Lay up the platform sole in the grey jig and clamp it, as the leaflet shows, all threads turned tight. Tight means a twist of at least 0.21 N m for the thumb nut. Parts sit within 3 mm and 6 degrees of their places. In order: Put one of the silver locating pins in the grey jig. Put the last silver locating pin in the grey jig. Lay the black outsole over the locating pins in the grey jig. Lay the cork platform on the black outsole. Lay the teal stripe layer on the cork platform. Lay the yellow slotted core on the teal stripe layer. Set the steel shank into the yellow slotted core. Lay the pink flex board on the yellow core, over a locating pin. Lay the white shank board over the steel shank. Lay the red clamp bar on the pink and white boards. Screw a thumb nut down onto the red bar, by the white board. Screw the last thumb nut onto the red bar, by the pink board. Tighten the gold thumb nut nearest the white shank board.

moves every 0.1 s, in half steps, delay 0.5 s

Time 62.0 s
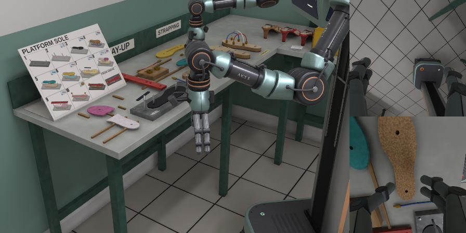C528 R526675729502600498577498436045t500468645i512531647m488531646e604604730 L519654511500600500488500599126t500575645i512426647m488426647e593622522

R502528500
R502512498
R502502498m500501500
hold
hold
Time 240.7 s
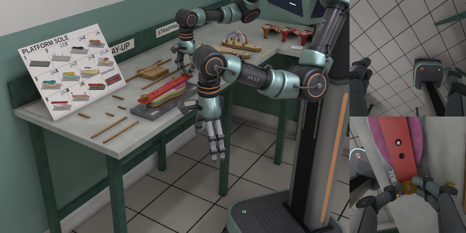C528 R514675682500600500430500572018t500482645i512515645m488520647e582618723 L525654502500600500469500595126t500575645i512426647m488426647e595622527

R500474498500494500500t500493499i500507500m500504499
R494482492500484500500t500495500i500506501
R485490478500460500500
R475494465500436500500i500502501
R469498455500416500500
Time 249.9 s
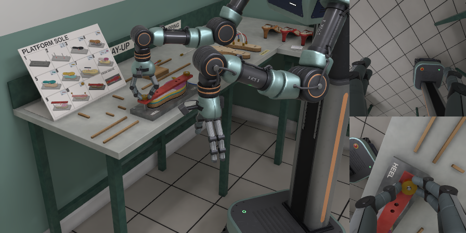C528 R472675623500600500400500507019t500482645i512516646m488519647e547621651 L525654501500600500469500595126t500575645i512426647m488426647e596622527

R498450498t500489500i500512500m500511500
R488426494t500481500i500520500m500517499
R470410487t500478500i500523500m500520499
R458414483i500517500
R462436485
R474460491
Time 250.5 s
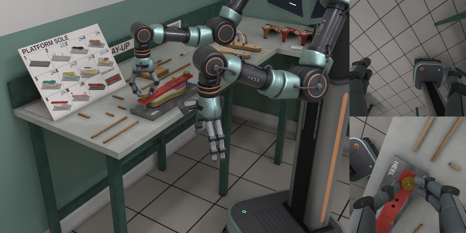C528 R472671624500600500400500507026t500478646i512519646m488523647e547621651 L525654502500600500469500595126t500575645i512426647m488426647e596622527

R490482498i500502500
hold
hold
hold
hold
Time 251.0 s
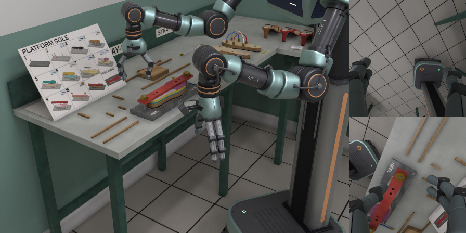C528 R465652620500600500400500507072t500454646i512544647m488544646e537612648 L525654501500600500469500595126t500575645i512426647m488426647e595622527

hold
hold
hold
hold
hold
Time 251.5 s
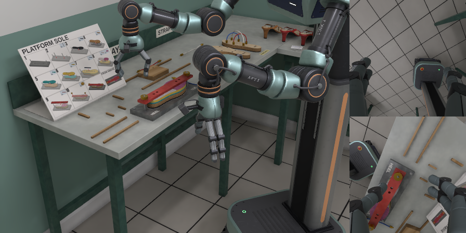C528 R463650620500600500400500507074t500454646i512545647m488545646e536610647 L525654502500600500469500595126t500575645i512426647m488426647e596622527

hold
hold
hold
hold
hold
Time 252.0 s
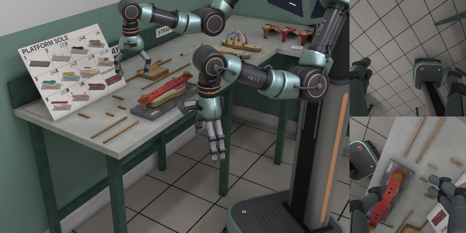C528 R463650620500600500400500507074t500454646i512545647m488545646e536610647 L525654501500600500469500595126t500575645i512426647m488426647e596622527

done
